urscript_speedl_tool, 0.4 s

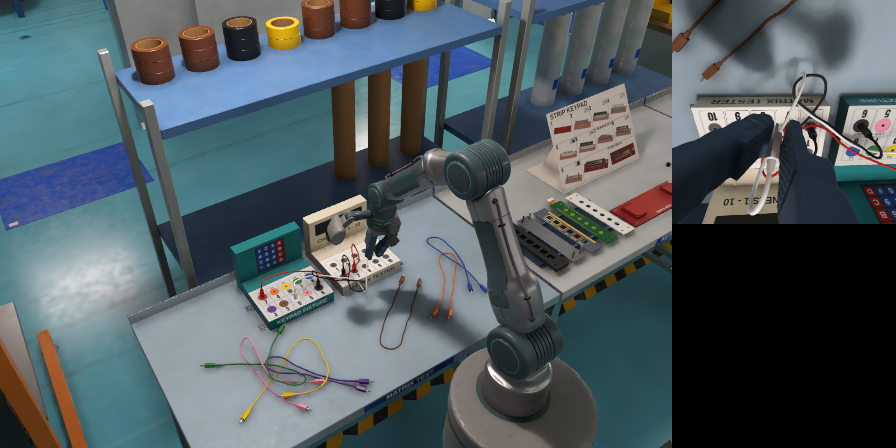R 62 1189 1337, -16 98 15, -95 -11 -28, 11. Base. Camera 1347, -2 63 78, 100 3 0

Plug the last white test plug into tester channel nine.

speedl(in_tool([-0.135, -0.093, 0.095, 0.17, -0.55, 0.07]), a=5)
rq_move(255)
set_base([0.000, 0.000, 0.000])
